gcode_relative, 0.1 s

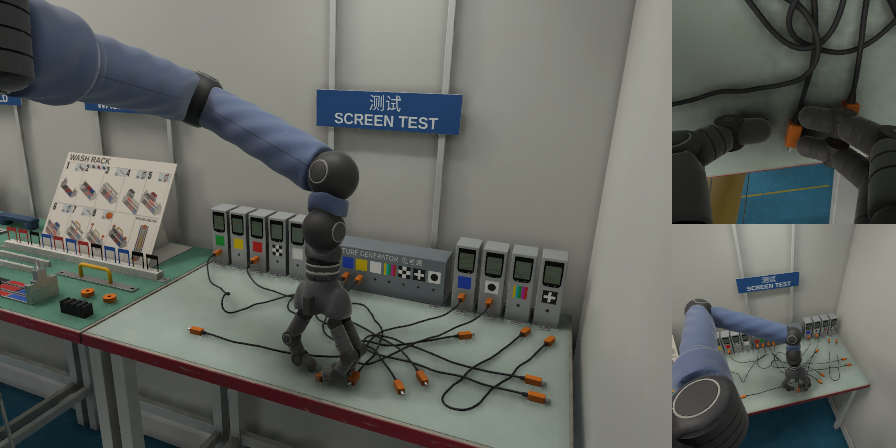R 210 -668 5, -15 3 -99, -64 -77 8, 24, tips 0 -23 159, 15 23 160, -15 23 159. Base. Camera -601 -589 543, 95 -12 -30, -12 -99 2

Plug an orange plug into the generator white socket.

G91 G1 X0.3 Y0.2 Z0.1 A0.0 B0.0 C0.0 S22.5
